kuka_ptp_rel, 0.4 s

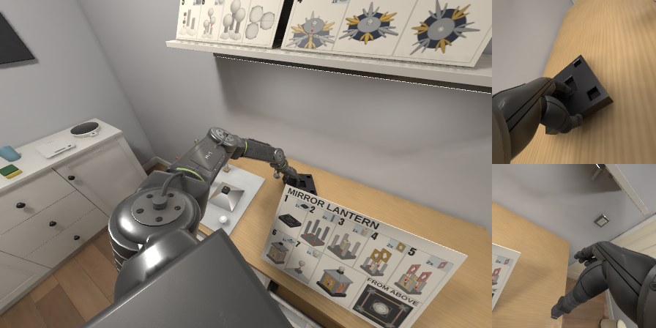R joints 141 60 -122 114 88 -69 52, 508 -259 425, 0 0 -100, 100 0 0, 81, tips 13 -10 103, 18 89 104, 3 90 105, -11 90 102, -24 88 86. L joints 70 48 -105 57 128 -28 -52, 595 343 27, -3 1 -100, -81 58 3, 39, tips 11 -31 102, 19 -82 105, 4 -84 105, -8 -86 102, -23 -76 91. Torso joints 840. Base. Head 52 44. Camera 107 61 665, 45 57 -69, 78 -62 0

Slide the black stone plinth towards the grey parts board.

R: PTP_REL {A1 0.07, A2 0.09, A3 0.01, A4 0.09, A5 -0.01, A6 -0.05, A7 0.01}
L: PTP_REL {A1 0.08, A2 0.09, A3 -0.09, A4 0.20, A5 -0.08, A6 0.09, A7 0.13}
L: GRIP(23.8)
SET_base({forward 15.3, left -13.6, turn_left 7.17})
